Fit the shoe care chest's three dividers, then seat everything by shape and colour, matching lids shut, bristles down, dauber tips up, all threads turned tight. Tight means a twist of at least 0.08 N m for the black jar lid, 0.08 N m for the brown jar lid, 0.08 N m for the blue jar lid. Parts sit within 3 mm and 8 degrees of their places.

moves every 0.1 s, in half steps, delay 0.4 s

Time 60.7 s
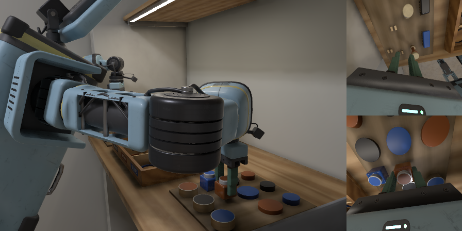C511 R530581408499600501541501409041e503523335 L432554575500600500497500400024e355507573

R456488590
R455494593
R455496595
R455494595e536498598
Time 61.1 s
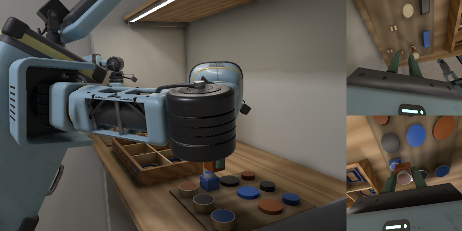C511 R524568421499600501541501409041e509521343 L432554575500600500497500400024e355508573

R453494594
R453494594
R455494593
R455494595
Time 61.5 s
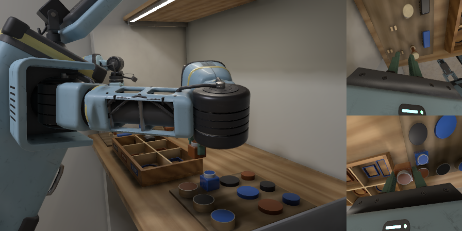C511 R514567441499600500541501409041e519523362 L432554575500600500497500400024e355507573

R454494595e499494608
R453494594e493490602
R453494594
R455498593500498500500
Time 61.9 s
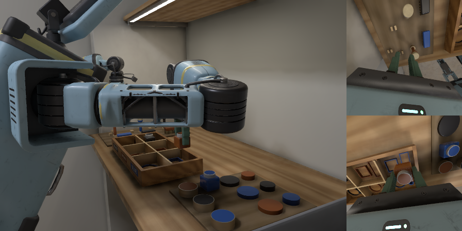C511 R505566459499600500541501409041e524523385 L432554575500600500497500400024e355507573

R456502590
R462516577
R470530561502500499500
R482534537
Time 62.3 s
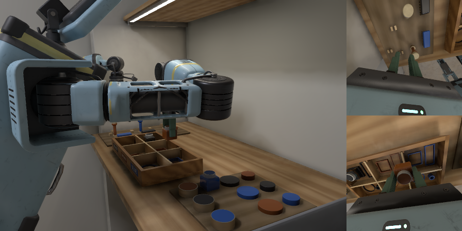C511 R493564482499600500541500409041e523522409 L432554575500600500497500400024e355507573

R491526516
R498518505
R500510500
R500504500
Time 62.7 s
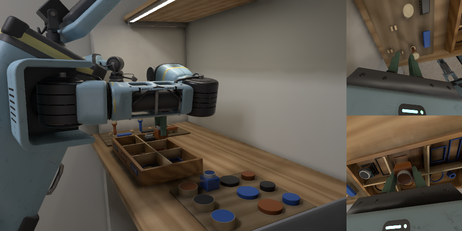C511 R486569498499600500542500409041e517523427 L432554575500600500497500400024e355507573

hold
hold
hold
hold
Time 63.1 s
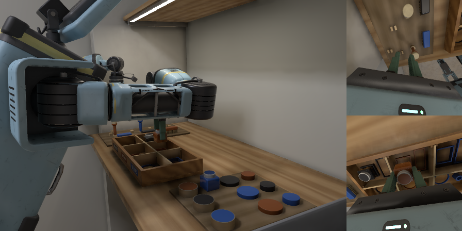C511 R485573499499600500542500409041e516526428 L432554575500600500497500400024e355507573

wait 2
R500514500e500502500
R500530500e501508497
R499540498
R499540498
R500528500
R501514502
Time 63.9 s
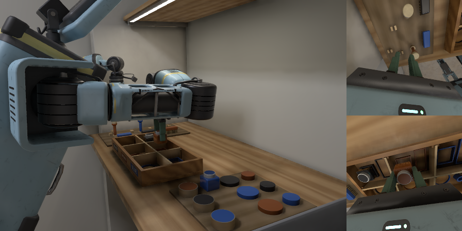C511 R485575499499600500542500409041e516526428 L432554575500600500497500400024e355507573

R498506501
hold
hold
hold
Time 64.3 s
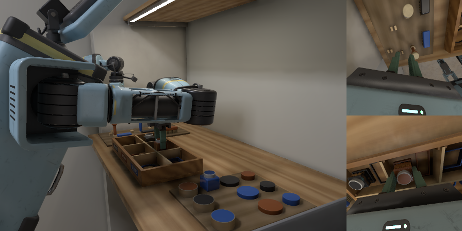C511 R485582499499600500542501409041e516530428 L432554575500600500497500400024e355507573

R500504500
R500510500
R500512500
R500508500
hold
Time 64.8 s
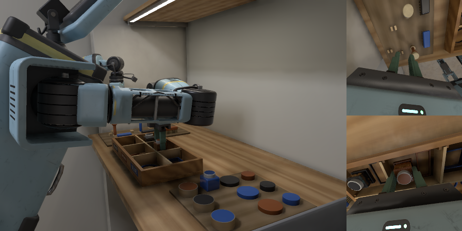C511 R485583499499600500542501409041e515530428 L432554575500600500497500400024e355507573

hold
R500502500500500500510
R500502500500500500508
hold
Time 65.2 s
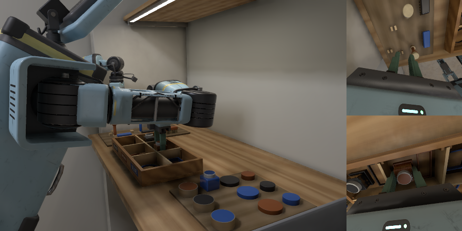C511 R485584499499600500542501409041e515532428 L432554575500600500497500400024e355507573

hold
hold
hold
R500484500
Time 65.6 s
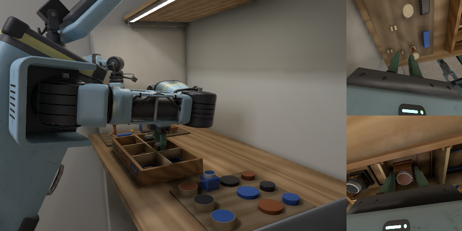C511 R485585499499600500542501409049e515532428 L432554575500600500497500400024e355507573

R500466500
R499440498
R502422495
R511420479e511454485
R519434460e518458465
R532460438
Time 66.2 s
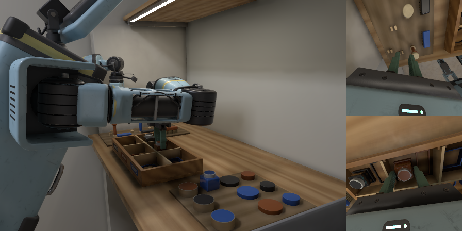C511 R485580499499600500542501409049e515530428 L432554575500600500497500400024e355507573

R540484422
R546500413
R546508409
R546510409
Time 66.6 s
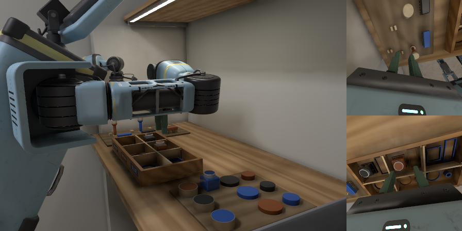C511 R488564493499600501542501409049e518521424 L432554575500600500497500400024e355508573

R547510411e509502396
R548510408
R546510409
R546510409
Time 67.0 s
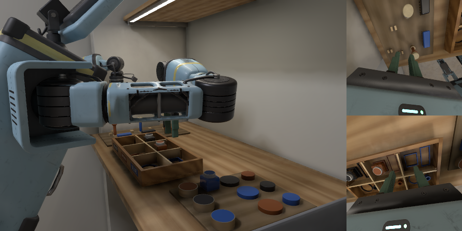C511 R498564474499600501542501409049e524522405 L432554575500600500497500400024e355508573

R546508409
R546508409
R543512412
R540520420
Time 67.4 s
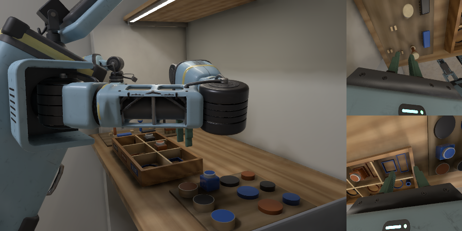C511 R508566454499600501542501409049e524523382 L432554575500600500497500400024e355507573

R536528432e467498433
R525526454e477496457
R514522475e488500479
R505514490e494504491
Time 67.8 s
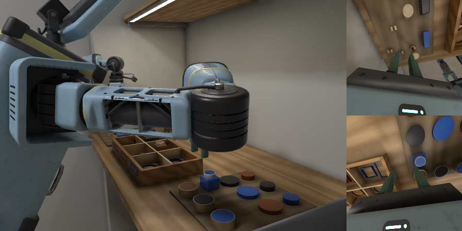C511 R518569434499600501542501409049e518524360 L432554575500600500497500400024e355507573

R502506495e497498493
R501504497
hold
hold
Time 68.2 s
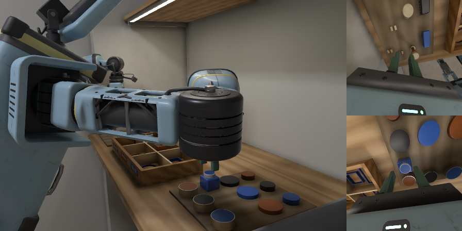C511 R523574425499600500542501409049e513524349 L432554575500600500497500400024e355507573

hold
hold
hold
hold
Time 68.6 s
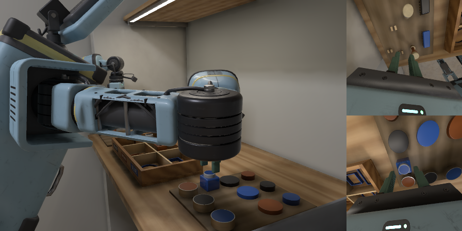C511 R523574425499600501542501409049e513523348 L432554575500600500497500400024e355508573

R500516500500500500507
R500534500
R500546500
R501546502
R501534502
R500518500
hold
